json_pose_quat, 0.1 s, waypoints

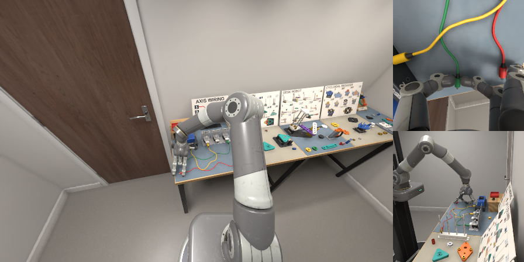R 532 264 858, -5 8 -100, -100 8 5, 7, tips 0 -18 156, 30 115 165, 0 13 156, -30 118 162. Camera 22 157 1654, 71 0 -71, 1 -100 0
{"arm": {"position": [0.532, 0.264, 0.858], "rotation": [0.008, -0.676, 0.735, 0.045], "gripper": 0.007, "thumb": [0.000, -0.018, 0.156], "index": [0.030, 0.115, 0.165], "middle": [0.000, 0.013, 0.156], "ring": [-0.030, 0.118, 0.162]}}

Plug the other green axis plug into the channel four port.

{"arm": {"position": [0.531, 0.265, 0.856], "rotation": [0.001, -0.706, 0.706, 0.048], "gripper": 0.001, "thumb": [0.000, -0.009, 0.153], "index": [0.030, 0.112, 0.167], "middle": [0.000, 0.002, 0.152], "ring": [-0.030, 0.113, 0.166]}}
